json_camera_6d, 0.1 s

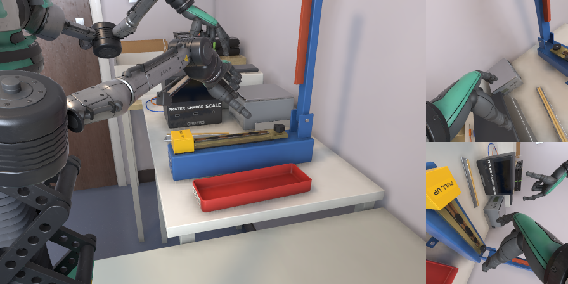R 60 -87 770, 69 55 46, -23 -43 87, 96, tips 15 -12 123, 24 105 124, 6 106 125, -10 40 66, -21 39 60. L -18 -263 971, 1 91 42, -97 11 -22, 96, tips 15 12 123, 24 -105 124, 6 -106 125, -10 -40 67, -21 -39 60. Base. Camera 406, -1 -91 -42
{"right": {"position": [0.060, -0.087, 0.770], "rotation": [-0.681, 0.713, 0.169, -0.234, -0.430, 0.872], "gripper": 0.096, "thumb": [0.015, -0.012, 0.123], "index": [0.024, 0.105, 0.124], "middle": [0.006, 0.106, 0.125], "ring": [-0.010, 0.040, 0.066], "little": [-0.021, 0.039, 0.060]}, "left": {"position": [-0.018, -0.263, 0.971], "rotation": [0.246, 0.403, -0.881, -0.969, 0.114, -0.219], "gripper": 0.096, "thumb": [0.015, 0.012, 0.123], "index": [0.024, -0.105, 0.124], "middle": [0.006, -0.106, 0.125], "ring": [-0.010, -0.040, 0.067], "little": [-0.021, -0.039, 0.060]}, "base": [0.000, 0.000, 0.000]}

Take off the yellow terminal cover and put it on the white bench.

{"right": {"position": [0.020, -0.066, 0.771], "rotation": [-0.851, 0.523, 0.051, -0.213, -0.432, 0.876], "gripper": 0.096, "thumb": [0.015, -0.012, 0.123], "index": [0.023, 0.106, 0.124], "middle": [0.006, 0.106, 0.125], "ring": [-0.010, 0.040, 0.067], "little": [-0.021, 0.039, 0.060]}, "left": {"position": [-0.018, -0.263, 0.971], "rotation": [0.246, 0.403, -0.881, -0.969, 0.114, -0.219], "gripper": 0.096, "thumb": [0.015, 0.012, 0.123], "index": [0.024, -0.106, 0.124], "middle": [0.006, -0.106, 0.125], "ring": [-0.010, -0.040, 0.067], "little": [-0.021, -0.039, 0.060]}, "base": [0.000, 0.000, 0.000]}
